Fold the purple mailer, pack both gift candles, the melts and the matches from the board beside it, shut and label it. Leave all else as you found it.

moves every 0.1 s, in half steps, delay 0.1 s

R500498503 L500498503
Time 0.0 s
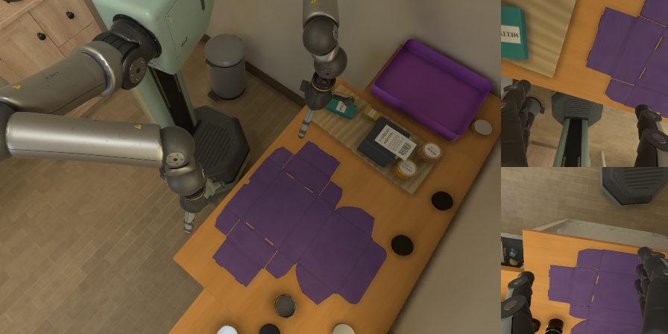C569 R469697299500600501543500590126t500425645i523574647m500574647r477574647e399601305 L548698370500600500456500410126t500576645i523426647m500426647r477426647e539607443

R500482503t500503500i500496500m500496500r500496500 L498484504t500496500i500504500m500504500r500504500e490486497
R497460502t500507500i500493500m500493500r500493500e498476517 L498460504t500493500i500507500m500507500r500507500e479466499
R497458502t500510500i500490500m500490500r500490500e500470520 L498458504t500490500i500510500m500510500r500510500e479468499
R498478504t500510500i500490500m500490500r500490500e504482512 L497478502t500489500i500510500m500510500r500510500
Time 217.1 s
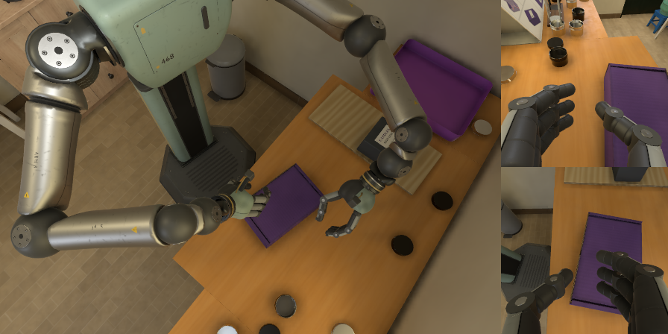C569 R502696308545577546579489440028t500477644i523523646m500523646r477522646e398648275 L554699289442563448437505577026t500523645i523479647m500480647r477479646e573644395

R435496469489468486500t500507498i500496499m500497499r500496499 L538478594489500489500e534496608
R435494469489468486500t500512496i500494498m500494498r500494498 L537480596489500489500e524496608
R436494467489470486500t500509497i500495499m500495499r500495499 L537480596487500490500e519492605
R437494465488470484500t500495502i500502501m500501501r500503501 L538480594489500489500
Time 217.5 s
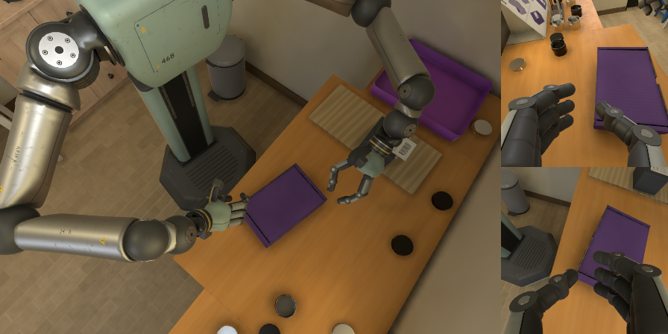C569 R489695301542576550589476461017t500485642i523518645m500519645r477517645e386643275 L563694309448563443437517576026t500523645i523479647m500480647r477479646e581644421

R436496467488468484500t500491503i500503502m500503502e461466505 L540480596489500489500
R436496467489468486500e465460504 L538480597489500489500
R437494468489470486500e469468506 L538480594486498488500
R437494468489470486500e474468505 L537480593489498489500
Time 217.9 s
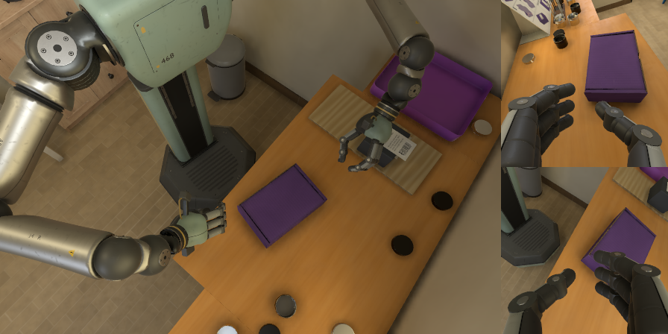C569 R475694293539575553592463485024t500479644i523521647m500521647r477521646e376636277 L572690330454562437439530573026t500523645i523479647m500480647r477479646e582640445

R440494468489470486500e480468503 L536480588489500489500
R462496481493482491500 L522488554
L506496518
L500500500500500500500
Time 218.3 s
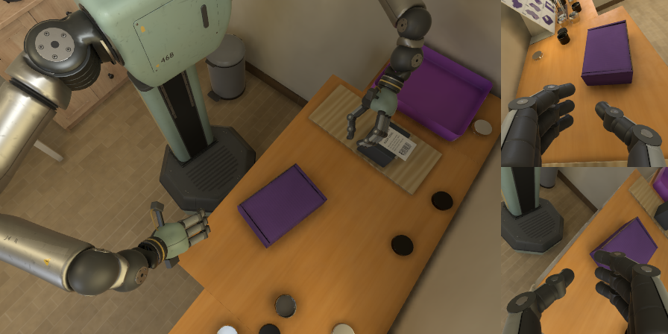C569 R465693288537575555589454502026t500478645i523521647m500521647r477521646e370630278 L578687345458561432441538571026t500523645i523479647m500480647r477479646e578633463

hold
hold
hold
hold
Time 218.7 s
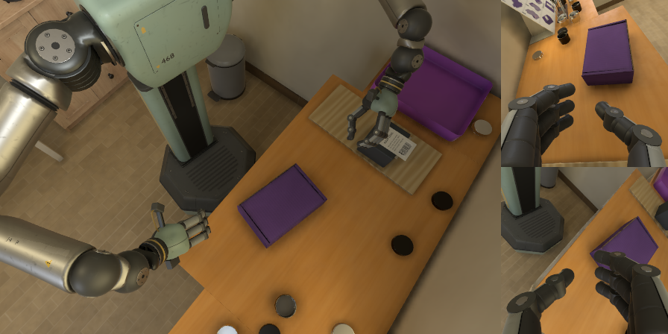C569 R465693287537575555589455502026t500478645i523521647m500521647r477521646e370630278 L578687344458561432441538571026t500523645i523479647m500480647r477479646e578633464

hold
R498500501
hold
R497498502
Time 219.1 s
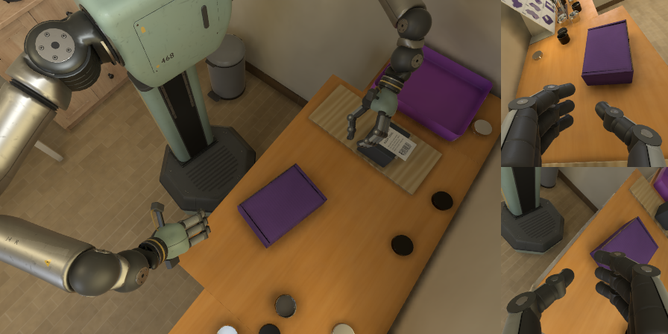C569 R465693287537575555589455502026t500478645i523521647m500521647r477521646e370630278 L578687344458561432441538571026t500523645i523479647m500480647r477479646e578633464

hold
hold
Lt500502501i500495501m500497501r500496502
Lt500515504i500481503m500484504r500481503
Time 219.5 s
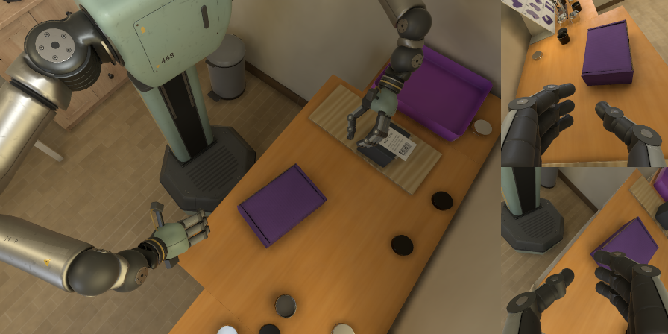C569 R465693288537575555589455502026t500478645i523521647m500521647r477521646e370630279 L578687344458561432441538571026t500523645i523479647m500480647r477479646e578633464

Lt500531505i500451500m500465504r500448499
Lt500544501i500437491m500455500r500436491
Lt500541496i500443484m500462496r500444484
Li500462482m500477495r500465482
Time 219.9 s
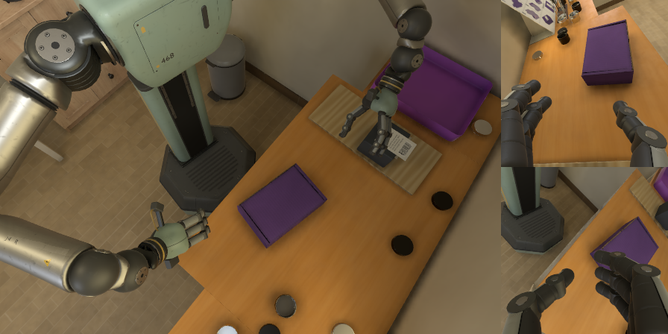C569 R465693287537575555589455502026t500478645i523521647m500521647r477521646e370630279 L578687344458561432441538571096t500555650i523426646m500442651r477423646e578633464

Lt500516495i500482488r500483487
Lt500507498
Lt500503499i500496496
L509498524498500497500t500497500i500496496m500503500r500495496
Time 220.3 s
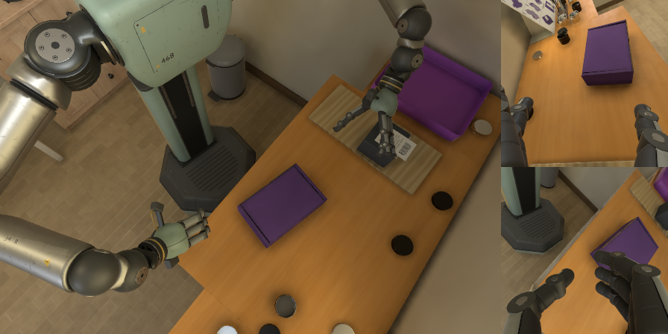C569 R465693287537575555589455502026t500478645i523521647m500521647r477521646e370630279 L578687344458561432441538571126t500576645i523402633m500426647r477402633e578633464

L525498564491498492500t500493500m500507500
L538498597487498487500t500491499m500510500
L541498605487498487500t500490499m500510500
L542498602487498487500t500491499m500510499
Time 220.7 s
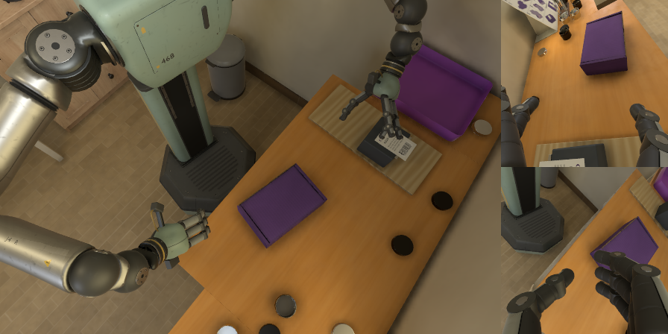C569 R465693288537575555589455502026t500478645i523521647m500521647r477521646e370630278 L584687359463559428443547568114t500567646i523402633m500435647r477399631e574627475

L541500598487500487500t500492500m500510500
L542500599487500487500t500493500m500511500
L541498600487498487500t500494500m500511500
L539498602487498487500t500493500m500511500
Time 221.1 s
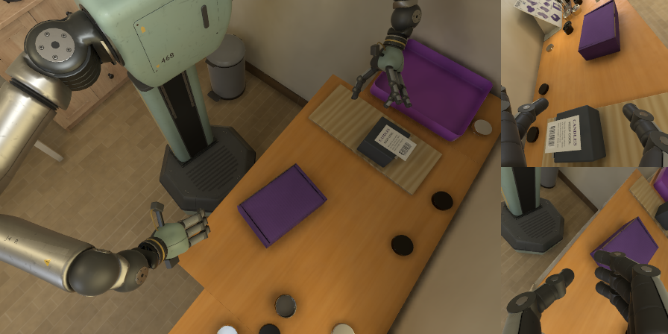C569 R465693287537575555589455502026t500478645i523521647m500521647r477521646e370630278 L594687380470555422448558562093t500558645i523402633m500448647r477398630e565614488

L541498600487498487500t500493500m500511500
L541500600487498487500t500492500m500512500
L541500600487498487500t500491500m500512500
L541500600487500487500t500491500m500512500
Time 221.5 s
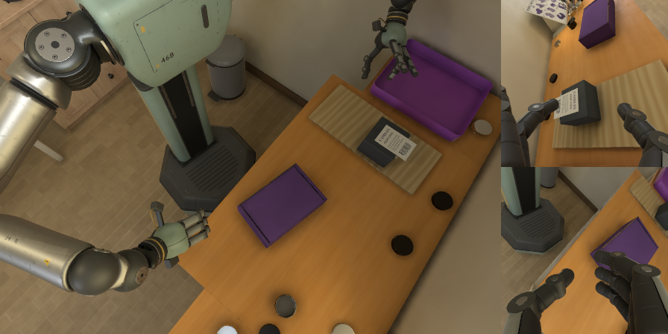C569 R465693288537575555589455502026t500478645i523521647m500521647r477521646e370630278 L603687402476551417453569555072t500551646i523402633m500461647r477398630e558606494

L541500600487500487500t500491500m500512500
L529500576490498490500t500491500m500511500
L513498536t500492500m500505500
Lt500491500m500504500
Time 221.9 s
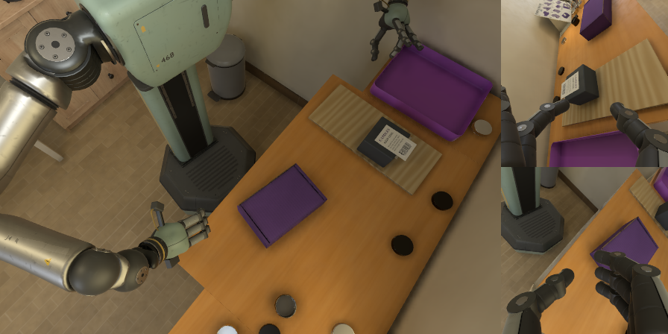C569 R465693288537575555589455502026t500478645i523521647m500521647r477521646e370630278 L611687420481545413459577549049t500541646i523402633m500475647r477398630e555605497

Lt500489500
Lt500488500
Lt500497499m500505499r500499499
Lt500490497i500498498m500516495r500501501
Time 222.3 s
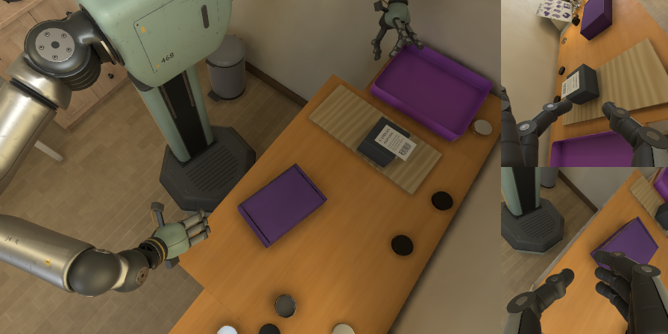C569 R465693287537575555589455502026t500478645i523521647m500521647r477521646e370630278 L611687420481545413458577549035t500530646i523402633m500477647r477398630e555606497

L498500501t500496499i500496496m500499500r500499499
L500500500m500501500
L499498498t500498501m500492502
Lr500498498
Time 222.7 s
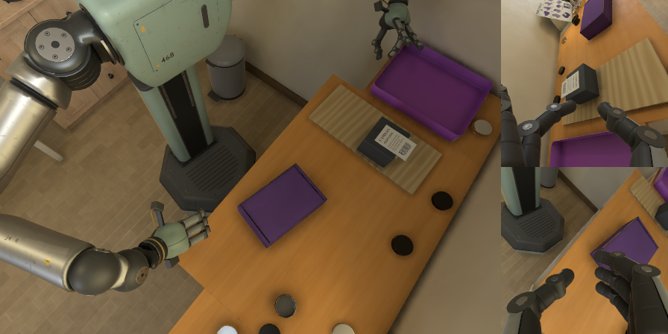C569 R465693288537575555589455502026t500478645i523521647m500521647r477521646e370630278 L611687420481545413458577549026t500526644i523403634m500482646r477399631e555606497

hold
hold
B500501495
B500501487
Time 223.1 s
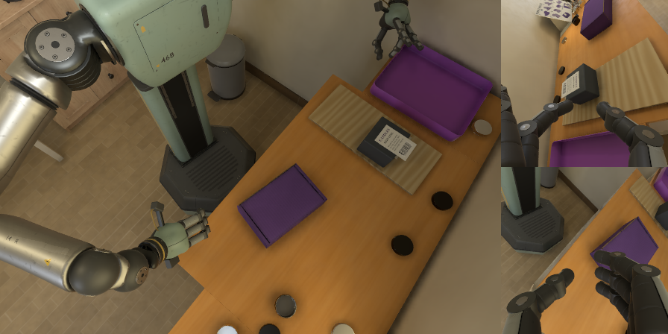C569 R465693288537575555589455502026t500478645i523521647m500521647r477521646e370630278 L611687420481545413458577549029t500524645i523403634m500478646r477399631e555606497

B499502477
B499503469
B499505460
B499506452
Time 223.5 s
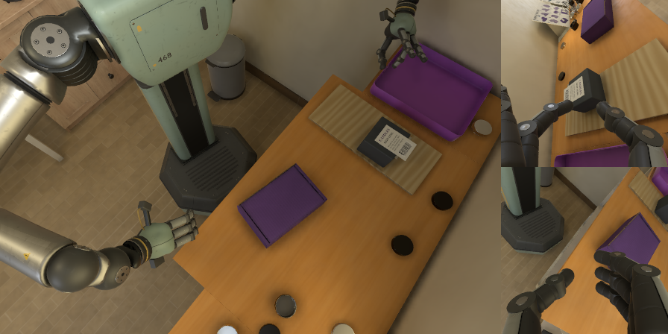C569 R456693287541575552589455495026t500478645i523521647m500521647r477521646e363630284 L612687407474545415462577552028t500524645i523403634m500478646r477399631e561606490

B498506444
B498506438
B499507433
B499508428
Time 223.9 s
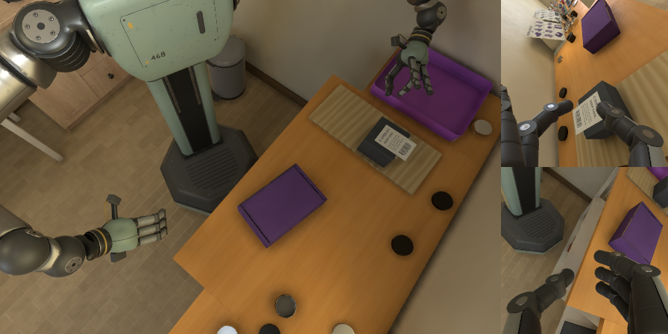C569 R437693289549575544587455480026t500478645i523521647m500521647r477521646e345630301 L611687380460545421472577558028t500524645i523403634m500478646r477399631e575606472

B498508424
B498509420
B498509419
B498509418
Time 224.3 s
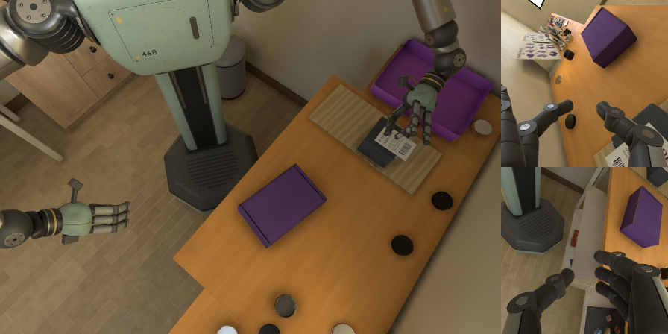C569 R412693296558575531580455460026t500478645i523521647m500521647r477521646e326630328 L603687344442545432486576563028t500524645i523403634m500478646r477399631e588606443

B499508420
B499509421
B498508424
B498508427
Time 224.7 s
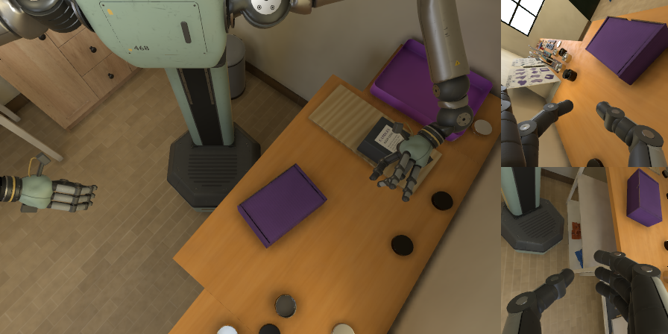C569 R388693309564575516568455442026t500478645i523521647m500521647r477521646e313630362 L585687310427545448502576564028t500524645i523403634m500478646r477399631e595606409

B499507433
B499507439
B498506445
B499505452
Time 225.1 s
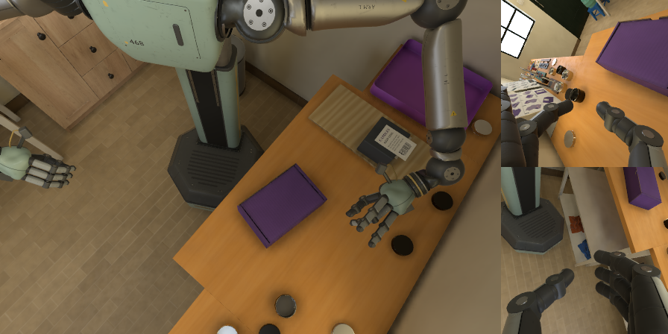C569 R372693324566575503555455430026t500478645i523521647m500521647r477521646e308630392 L565687286419545464515576563028t500524645i523403634m500478646r477399631e594606380

B499504461
B499503470
B499502479
B500501487
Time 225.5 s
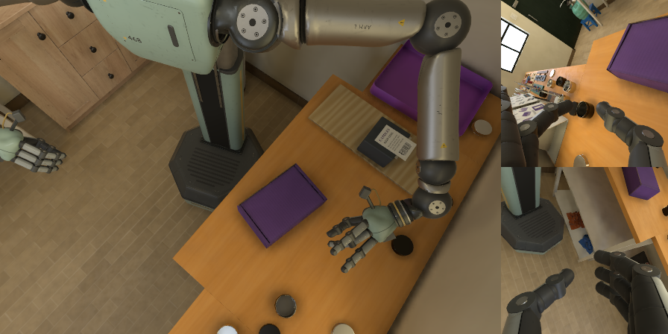C569 R364693334566575496547455424026t500478645i523521647m500521647r477521646e308630410 L552687274415545473522576561028t500524645i523403634m500478646r477399631e591606363

hold
hold
hold
hold
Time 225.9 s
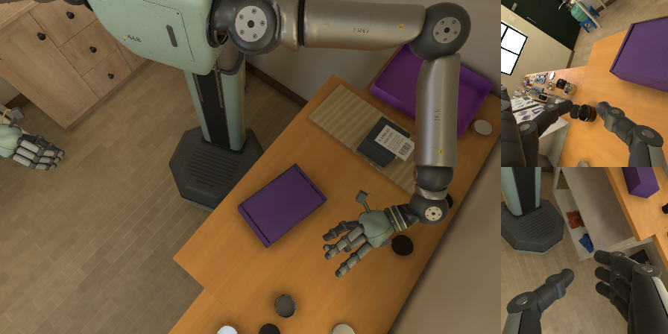C569 R363693335566575495546455423026t500478645i523521647m500521647r477521646e309630413 L550687273415545474522576560028t500524645i523403634m500478646r477399631e590606359

L525496531495514497500
L548496559488528491500
L560496570487532490500
L557496570487532490500
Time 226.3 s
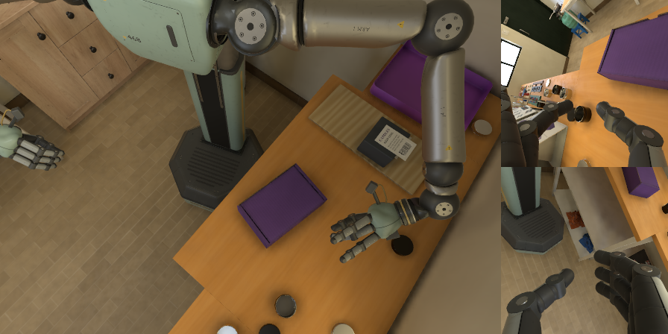C569 R363693335566575495546455423026t500478645i523521647m500521647r477521646e309630413 L557687281414548482533578553029t500524645i523403634m500478646r477399631e589603360

L557496570487532490500
L554496569488534491500
L556494568488534491500
L556496568487532490500
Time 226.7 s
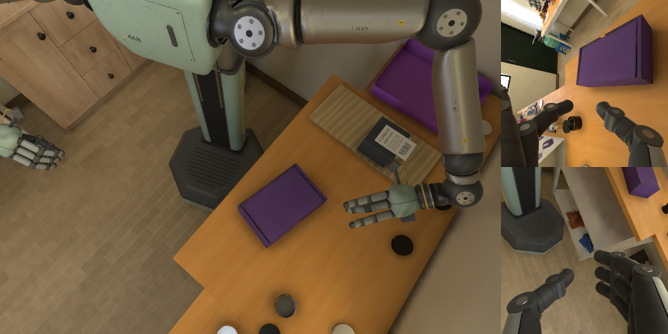C569 R363693335566575495546455423026t500478645i523521647m500521647r477521646e309630413 L569687296415553498549580535029t500524645i523403634m500478646r477399631e587597357

L556496568487532490500
L557496570487534490500
L556496571487534490500
L554496569488532491500
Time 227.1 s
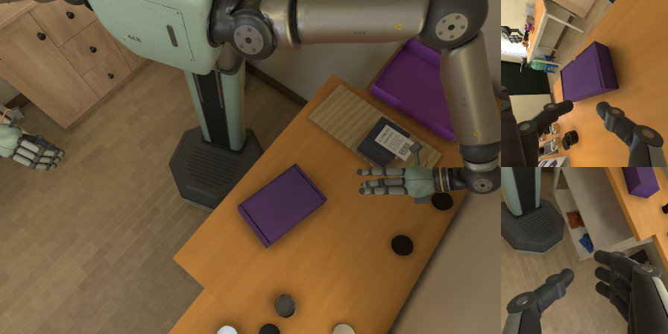C569 R363693335566575495546455423026t500478645i523521647m500521647r477521646e309630413 L582687311421560513561578513029t500524645i523403634m500478646r477399631e584591353

L556494568488532491500
L557496570489532489500
L554496569489532489500
L554496569487532490500
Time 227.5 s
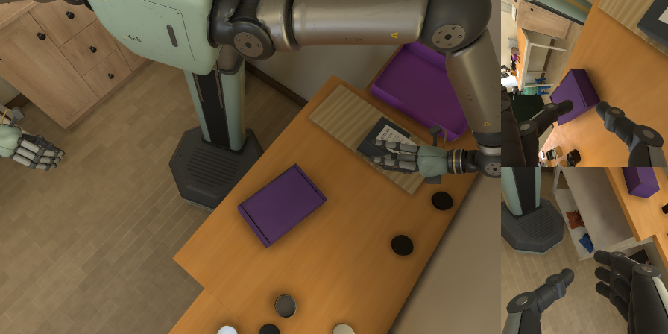C569 R363693335566575495546455423026t500478645i523521647m500521647r477521646e309630413 L595687326430567525567573491029t500524645i523403634m500478646r477399631e581587348

L554496569487532490500
L556496571487532490500
L556496571487532490500
L554496569487532490500
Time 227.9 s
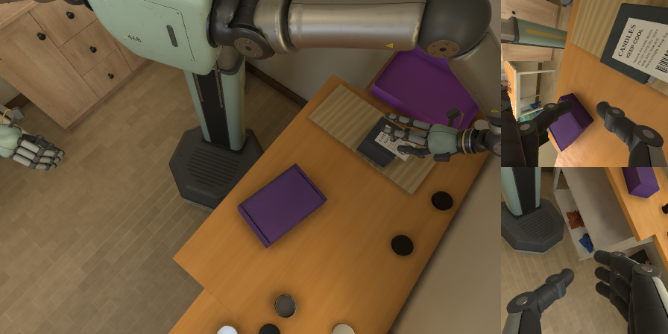C569 R363693335566575495546455423026t500478645i523521647m500521647r477521646e309630413 L607687341443575533567566467029t500524645i523403634m500478646r477399631e578585343

L554496569487532490500e493512475
L552496566490530490500
L532496541493520495500
L511496517
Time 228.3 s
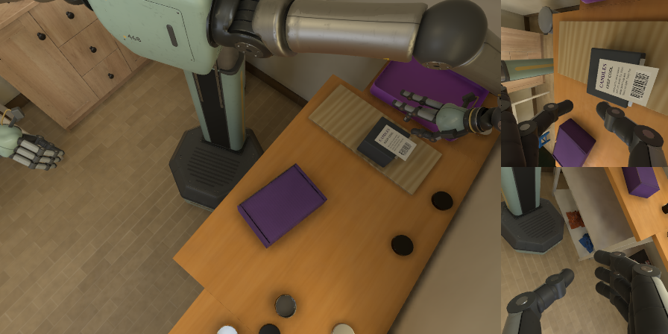C569 R363693335566575495546455423026t500478645i523521647m500521647r477521646e309630413 L618686355456581538562558447029t500524645i523403634m500478646r477399631e577587339

hold
hold
hold
hold
L519534485
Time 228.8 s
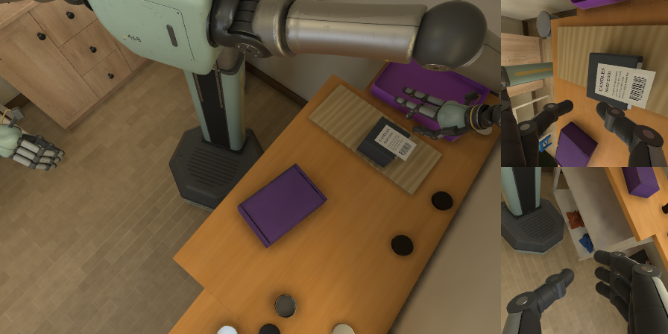C569 R363693335566575495546455423026t500478645i523521647m500521647r477521646e309630413 L619686356456582538561558446029t500524645i523403634m500478646r477399631e577587338

L541568468500498500500
L550584461
L550580463499498498500
L535574473
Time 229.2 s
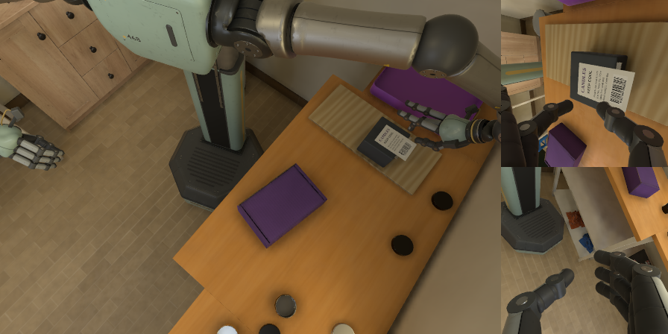C569 R363693335566575495546455423026t500478645i523521647m500521647r477521646e309630413 L626698350456581538561558447029t500524645i523403634m500478646r477399631e583600344

L517564486
L504552499
L497544505
L490528513
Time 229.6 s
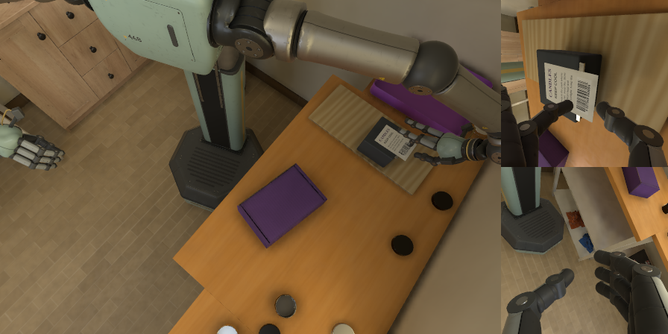C569 R363693335566575495546455423026t500478645i523521647m500521647r477521646e309630413 L631712346456582537562558447029t500524645i523403634m500478646r477399631e587617347

L485510517
L482498519
L481496518e499494496
L486498511
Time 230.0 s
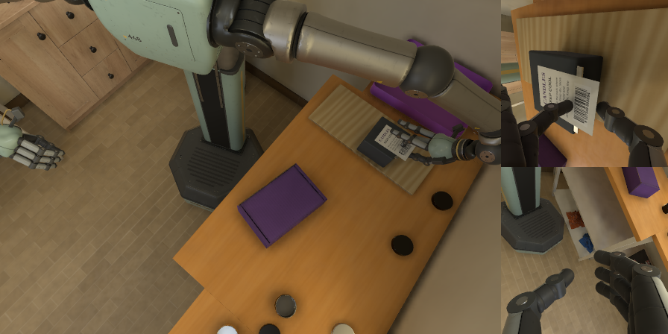C569 R363693335566575495546455423026t500478645i523521647m500521647r477521646e309630413 L628716349456582537562557447029t500524645i523403634m500478646r477399631e587618347

hold
hold
hold
L500496503t500496500m500503500r500498498
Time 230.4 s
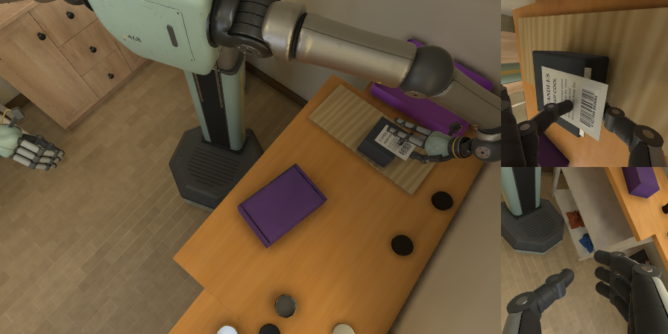C569 R363693335566575495546455423026t500478645i523521647m500521647r477521646e309630413 L626716350456582537562557447029t500524645i523403634m500478646r477399631e587618346

L501494502t500495500m500504500
L502492499t500495500m500504500
L502492499t500495500m500504500
L503494500t500495500m500504500
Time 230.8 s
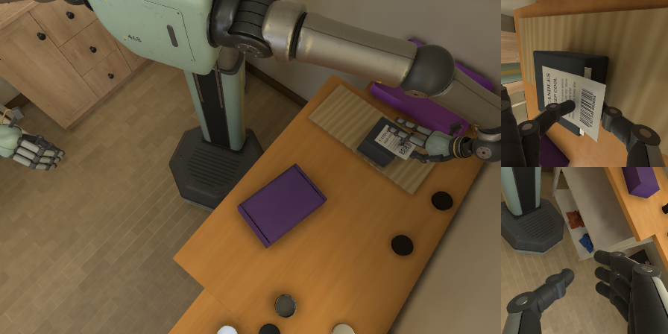C569 R363693335566575495546455423026t500478645i523521647m500521647r477521646e309630413 L627716349456582537562557447022t500520645i523403634m500481646r477400631e587618346

L503494500t500495500m500504500
L503494500500500500500t500495500m500504500
L503494500t500495500m500504500
L503494500t500495500m500504500
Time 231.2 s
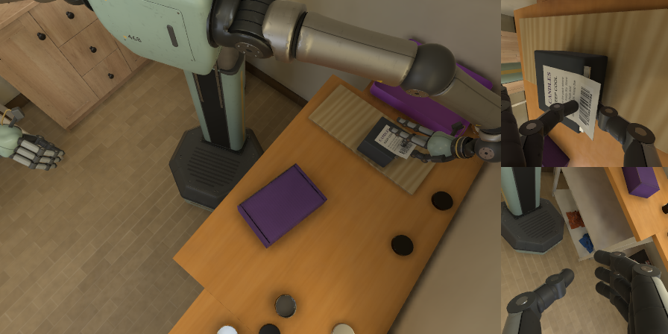C569 R363693335566575495546455423026t500478645i523521647m500521647r477521646e309630413 L627715349456582537562557447012t500515645i523403634m500485646r477400632e587617347

L503494500t500495500m500504500
L502494499t500495500m500505500
L502494499t500495500m500505500
L504490499t500496500m500505500
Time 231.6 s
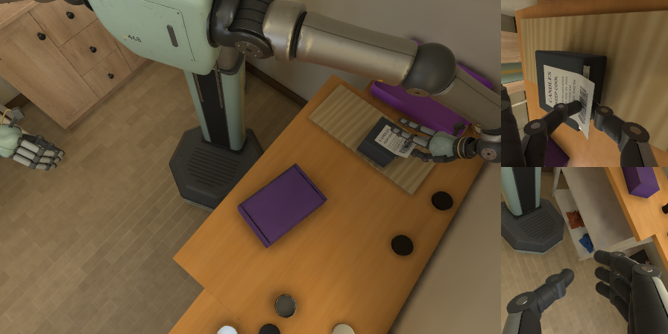C569 R363693335566575495546455423026t500478645i523521647m500521647r477521646e309630413 L628714348456582537562557447002t500510645i523403634m500490647r477400632e587617347

L504486499t500497498m500505497r500498498
L506482498t500493496i500498498m500512494r500501501
L504482499t500491495i500502501m500515492r500504503
L500472500i500504503m500513494r500506505
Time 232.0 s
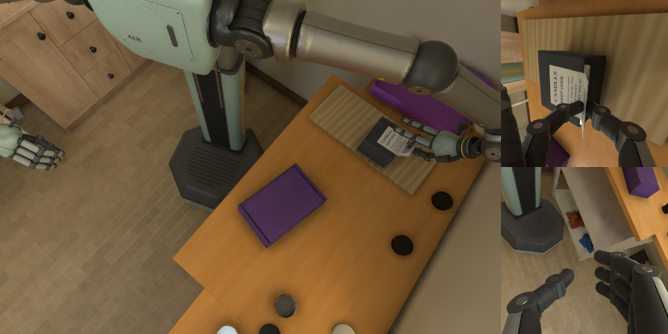C569 R363693335566575495546455423026t500478645i523521647m500521647r477521646e309630413 L629712348456582537562557447000t500507645i523403634m500493646r477401632e587615347

L498460504t500491496i500504503m500513494r500507505
L498450504i500502502r500507505
L495446504i500501501r500506504
L493436508r500506504
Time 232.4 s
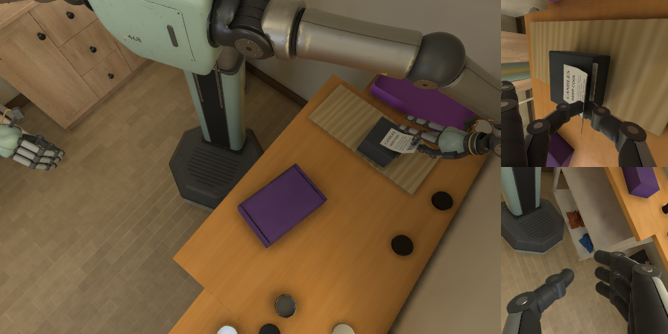C569 R363693335566575495546455423026t500478645i523521647m500521647r477521646e309630413 L629704347456582537562557447000t500506644i523410640m500493646r477408638e586608346

L493426508
L492416509
L490418510
L493450508
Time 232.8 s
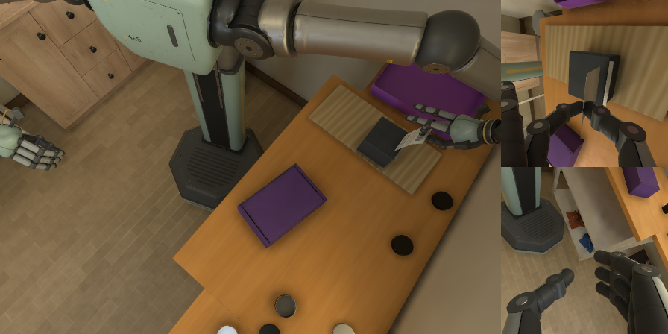C569 R363693335566575495546455423026t500478645i523521647m500521647r477521646e309630413 L628689348457582537562557447000t500506644i523411640m500493646r477414641e583595345

L498482504
hold
hold
hold
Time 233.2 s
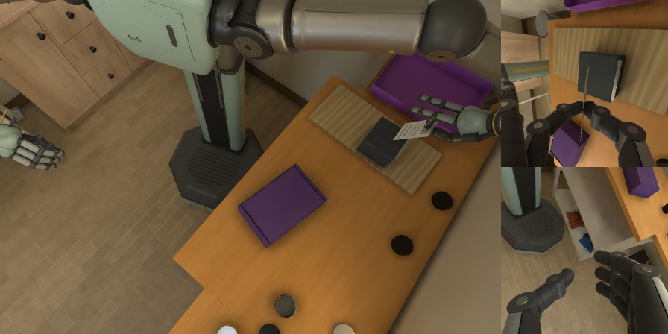C569 R363693335566575495546455423026t500478645i523521647m500521647r477521646e309630413 L627682349456582537562557447000t500506644i523411640m500493646r477414642e582591346

hold
L497498502
L497498502
hold
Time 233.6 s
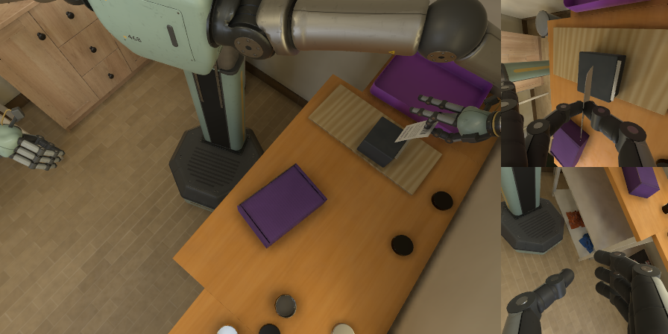C569 R363693335566575495546455423026t500478645i523521647m500521647r477521646e309630413 L627683349456582537562557447000t500506644i523411640m500493646r477414642e582591346

hold
hold
Le493490495
hold
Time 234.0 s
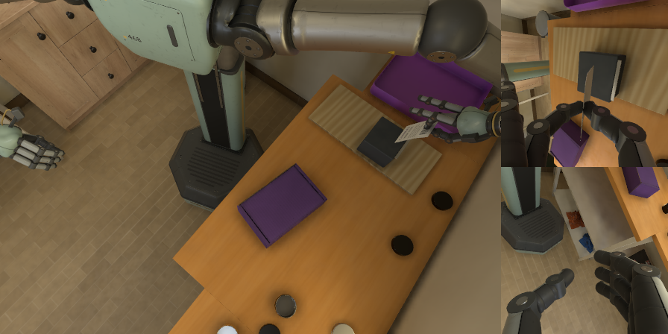C569 R363693335566575495546455423026t500478645i523521647m500521647r477521646e309630413 L627683349456582537562557447000t500506644i523411640m500493646r477414642e582591346

Le489484489
hold
L498496501e491488492
Le491488492
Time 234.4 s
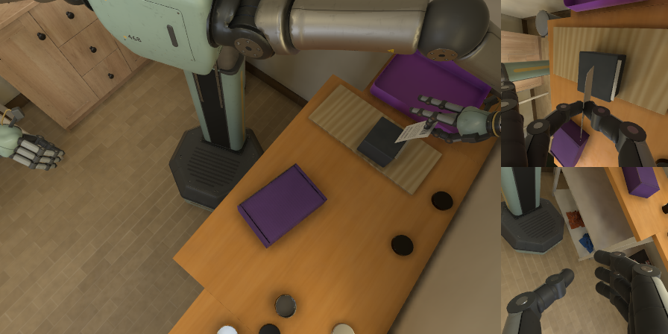C569 R363693335566575495546455423026t500478645i523521647m500521647r477521646e309630413 L627683349456582537562557447000t500506644i523411640m500493646r477414642e580588344

R497500500 L482498484500492500500
R494500492 L454500455500482503500
R490500487e500494484 L433500433499474506500
R489502486e500492484 L425498424499470506500
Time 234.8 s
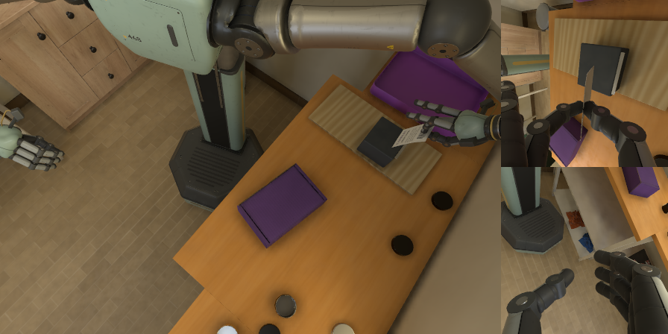C569 R363693334566575495546455423026t500478645i523521647m500521647r477521646e309630412 L623683344453581534565558451000t500506644i523411640m500493646r477414642e578585343

R489502486e502492486 L427498423499470506500
R490500487e501496482 L429498426499470506500
R490500487e501494482 L428500427499470506500
R491502489e501496482 L428500427498472507500
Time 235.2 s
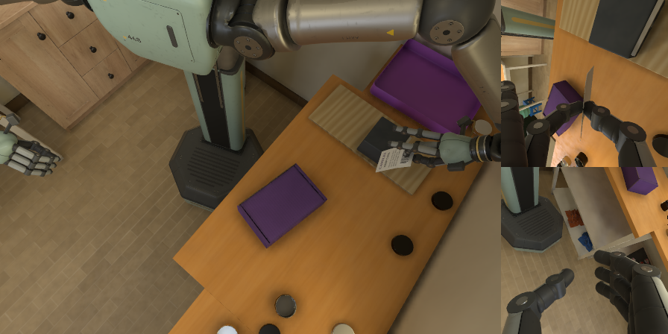C569 R361694331566575495546455423026t500478645i523521647m500521647r477521646e309629409 L607683326444579523572561466000t500506644i523411640m500493646r477414642e577580346

R490500487e501496482 L428500427498472507500
R492500486e502490483 L425500427499472506500
R490500485e502492480 L422500429498472504500
R490500487e502492483 L421500432498474504500
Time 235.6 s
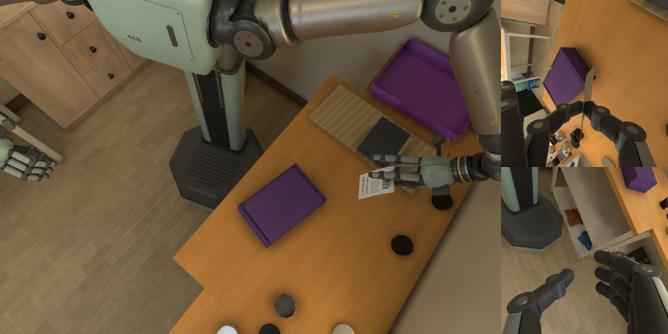C569 R359694327566575495546455423026t500478645i523521647m500521647r477521646e309627405 L591683309437577510575564482000t500506644i523411640m500493646r477414642e578579350

R490502487e502496480 L417498436498474504500
R490502487e501500479 L415500440499476506500
R490502487e501498479 L413498441498478504500
R490500485e502492480 L410500443498480504500e515520519
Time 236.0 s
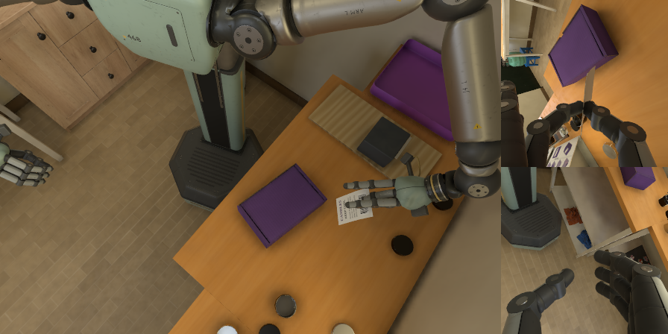C569 R357695324566575495546455423026t500478645i523521647m500521647r477521646e310626402 L573683294434575497575566496000t500506644i523411640m500493646r477414642e580579355

R490500485e502490480 L408500448498480504500e514522515
R490500487e504494482 L406500452498482504500
R490500487e505494481 L403500454498484504500
R492502486e503490478 L403498457500484503500
